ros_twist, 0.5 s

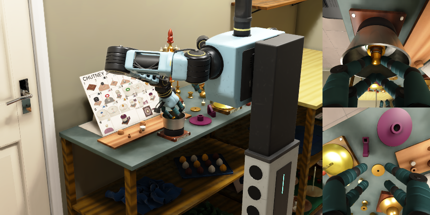R 452 -280 130, 0 0 -100, 38 92 0, 30, tips 18 -23 131, 19 23 131, -19 23 131, -19 -23 132. L 382 -12 93, 3 -50 -87, 100 5 0, 11, tips 19 13 130, 19 -14 130, -19 -4 130, -19 5 130. Base. Camera -919 1446 887, 64 -67 -36, -73 -69 -1

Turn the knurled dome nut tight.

right_twist: {linear: {x: 0.000, y: 0.000, z: 0.000}, angular: {x: 0.00, y: 0.00, z: 0.00}}
right_gripper: {position: 0.030}
right_thumb: {thumb_x: 0.000, thumb_y: 0.000, thumb_z: 0.000}
right_index: {index_x: 0.000, index_y: 0.000, index_z: 0.000}
right_middle: {middle_x: 0.000, middle_y: 0.000, middle_z: 0.000}
right_ring: {ring_x: 0.000, ring_y: 0.000, ring_z: 0.000}
left_twist: {linear: {x: -0.018, y: 0.005, z: -0.003}, angular: {x: 0.01, y: -0.01, z: -1.38}}
left_gripper: {position: 0.000}
left_thumb: {thumb_x: 0.000, thumb_y: 0.001, thumb_z: 0.002}
left_index: {index_x: 0.000, index_y: 0.002, index_z: -0.001}
left_middle: {middle_x: 0.000, middle_y: 0.000, middle_z: 0.000}
left_ring: {ring_x: 0.000, ring_y: 0.000, ring_z: 0.000}
cmd_vel: {linear: {x: 0.000, y: 0.000}, angular: {z: 0.000}}
